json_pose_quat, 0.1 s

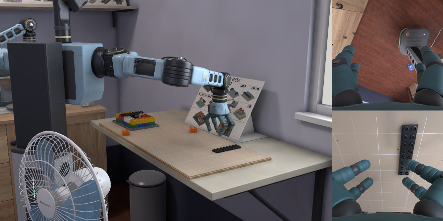R 318 -560 75, 1 1 -100, -55 -84 -2, 53, tips 19 -35 117, 19 35 117, -19 35 118, -19 -35 117. L 286 419 299, 0 0 -100, 0 -100 0, 112, tips 19 66 131, 19 -66 131, -19 -66 131, -19 66 131. Base. Camera -1150 -1039 510, 88 43 -22, 44 -90 -1
{"right": {"position": [0.318, -0.560, 0.075], "rotation": [0.008, -0.959, 0.285, -0.001], "gripper": 0.053, "thumb": [0.019, -0.035, 0.117], "index": [0.019, 0.035, 0.117], "middle": [-0.019, 0.035, 0.118], "ring": [-0.019, -0.035, 0.117]}, "left": {"position": [0.286, 0.419, 0.299], "rotation": [0.000, 1.000, 0.000, 0.000], "gripper": 0.112, "thumb": [0.019, 0.066, 0.131], "index": [0.019, -0.066, 0.131], "middle": [-0.019, -0.066, 0.131], "ring": [-0.019, 0.066, 0.131]}, "base": [0.000, 0.000, 0.000]}

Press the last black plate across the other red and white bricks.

{"right": {"position": [0.302, -0.601, 0.053], "rotation": [0.002, -0.959, 0.285, 0.000]}}
